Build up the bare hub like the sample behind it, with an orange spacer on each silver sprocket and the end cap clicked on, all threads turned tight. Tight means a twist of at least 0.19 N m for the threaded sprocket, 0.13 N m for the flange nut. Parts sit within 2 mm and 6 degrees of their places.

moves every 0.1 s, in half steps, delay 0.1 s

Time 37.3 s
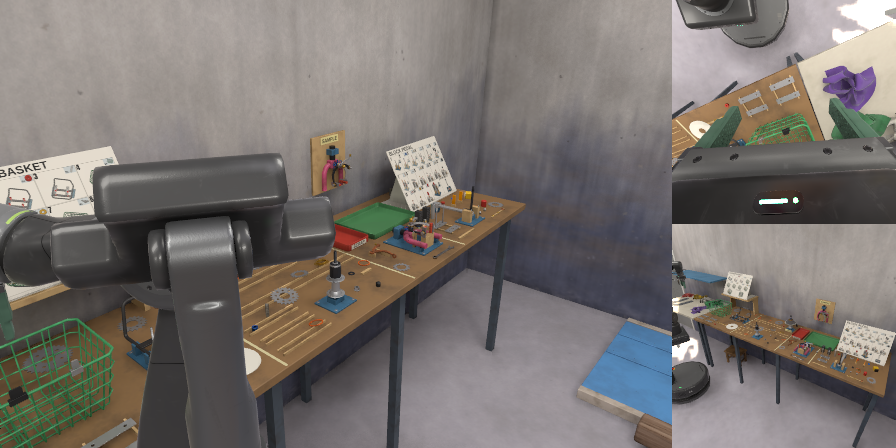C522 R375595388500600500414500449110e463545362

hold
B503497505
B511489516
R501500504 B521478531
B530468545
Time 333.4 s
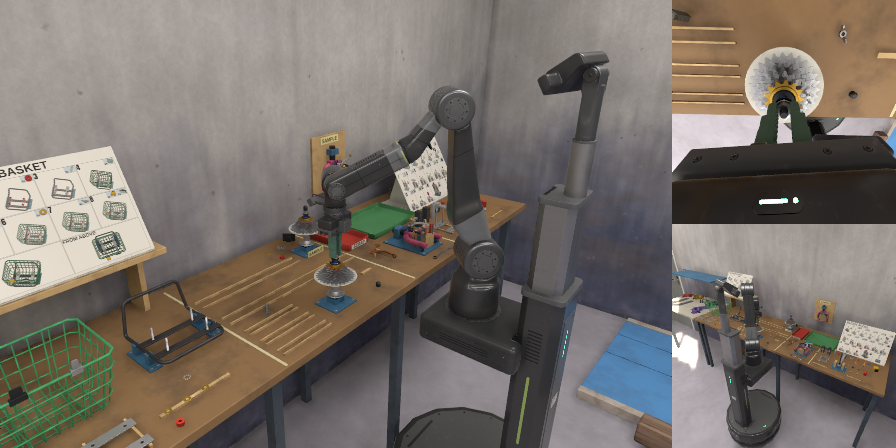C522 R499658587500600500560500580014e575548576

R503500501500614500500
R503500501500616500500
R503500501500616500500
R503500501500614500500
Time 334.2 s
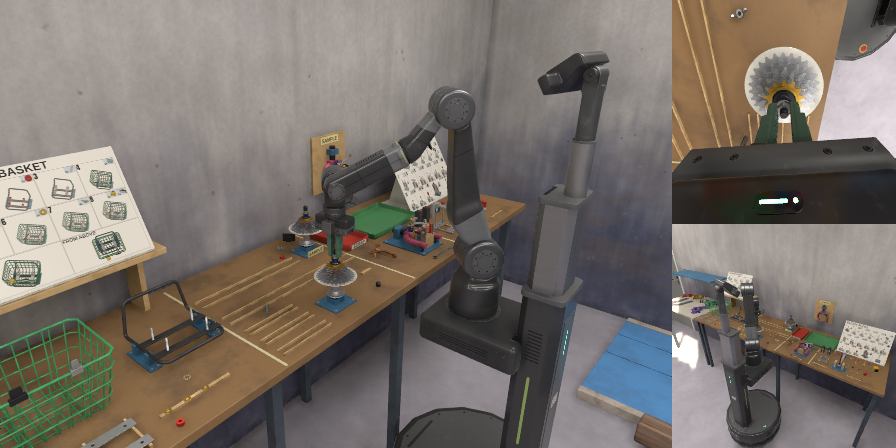C522 R499658587500600500569500428014e575548576

R504500501499614498500
R504500501500616500500
R504500501500616500500
R504500501500616500500
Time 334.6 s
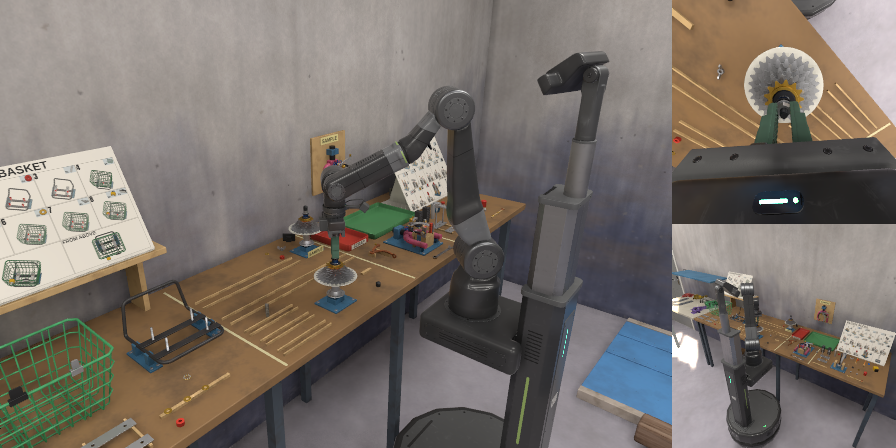C522 R499658587500600500490500401014e575548576

R504500501500616500500
R504500501500614500500
R504500501500614500500
R504500501498616501500
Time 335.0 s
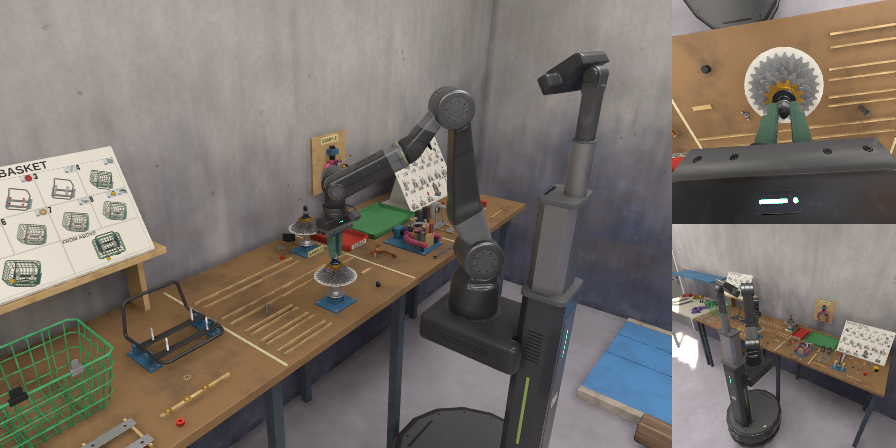C522 R499658587500600501417500444014e575548576

R504500501498616501500
R504500501500616500500
R504500501500616500500
R504500501500614500500
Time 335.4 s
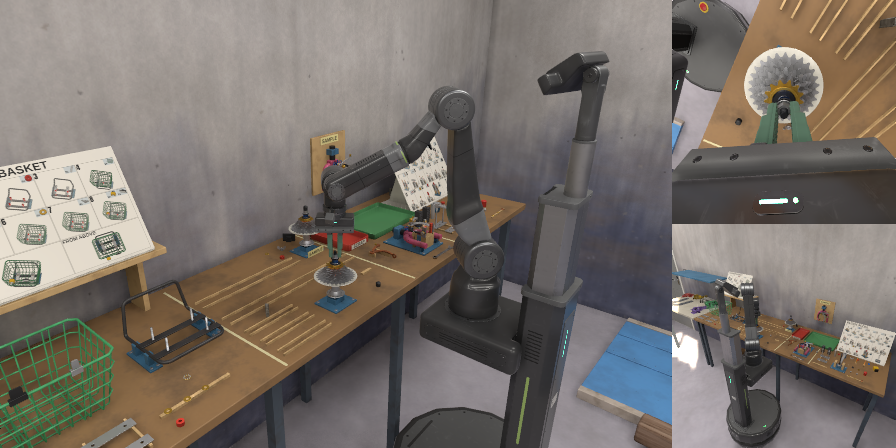C522 R499659587500600500404500528014e575548576

R504500501500614500500
R503500501500608500511
R503500501500568500500
hold
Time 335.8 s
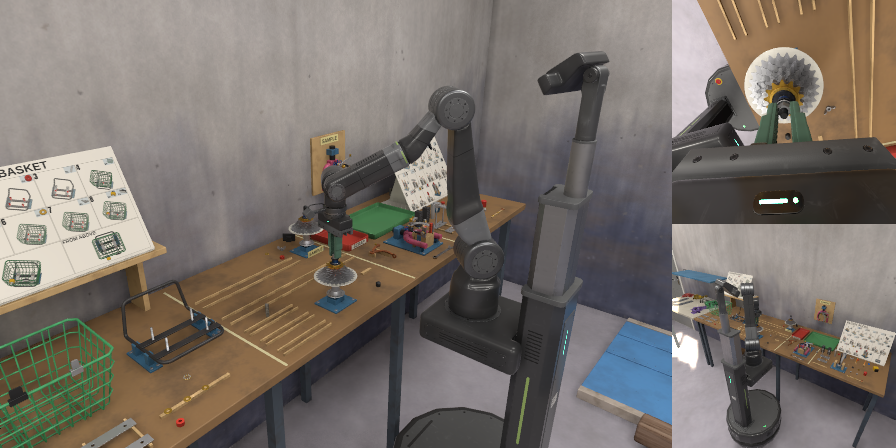C522 R499659587500600500453500588014e575548576

hold
R503500501500500500500
hold
R502498499500492500500
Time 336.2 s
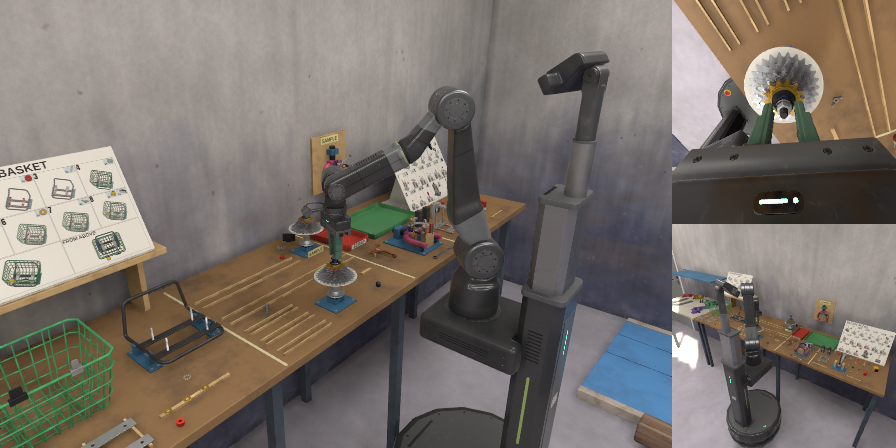C522 R499659587500600500457500590025e575548576

R502496499500452500500
R502494499500408500500
R503496501500388500500
R501498502500386500500
